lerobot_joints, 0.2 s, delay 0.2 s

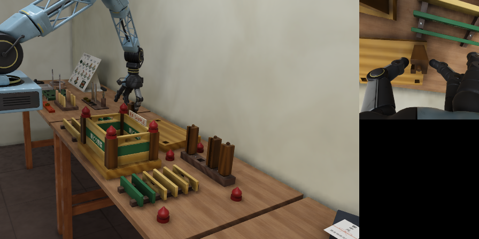R joints -10 52 19 91 -23 40 -58, 735 290 159, 0 1 -100, -13 99 0, 52, tips 0 -39 176, 30 117 163, 0 37 178, -30 120 161. Torso joints 666. Base. Camera -96 -1284 648, 57 77 -30, 82 -57 7
{"j1.pos": -10.2, "j2.pos": 52.2, "j3.pos": 19.0, "j4.pos": 90.9, "j5.pos": -23.0, "j6.pos": 40.5, "j7.pos": -57.5, "grip.pos": 34, "thumb_x.pos": 0.0, "thumb_y.pos": -38.6, "thumb_z.pos": 175.8, "index_x.pos": 30.3, "index_y.pos": 116.9, "index_z.pos": 162.9, "middle_x.pos": 0.0, "middle_y.pos": 37.0, "middle_z.pos": 178.1, "ring_x.pos": -30.3, "ring_y.pos": 119.8, "ring_z.pos": 160.9, "t1.pos": 666.2, "forward.pos": 0.0, "left.pos": 0.0, "turn_left.pos": 0.0}

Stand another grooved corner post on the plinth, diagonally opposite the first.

{"j1.pos": -9.5, "j2.pos": 49.8, "j3.pos": 19.9, "j4.pos": 91.4, "j5.pos": -22.3, "j6.pos": 42.5, "j7.pos": -58.1, "grip.pos": 35, "thumb_x.pos": 0.0, "thumb_y.pos": -39.1, "thumb_z.pos": 175.9, "index_x.pos": 30.3, "index_y.pos": 123.9, "index_z.pos": 156.9, "middle_x.pos": 0.0, "middle_y.pos": 36.6, "middle_z.pos": 178.4, "ring_x.pos": -30.3, "ring_y.pos": 124.9, "ring_z.pos": 157.1, "t1.pos": 666.3, "forward.pos": 0.1, "left.pos": 0.0, "turn_left.pos": 0.0}
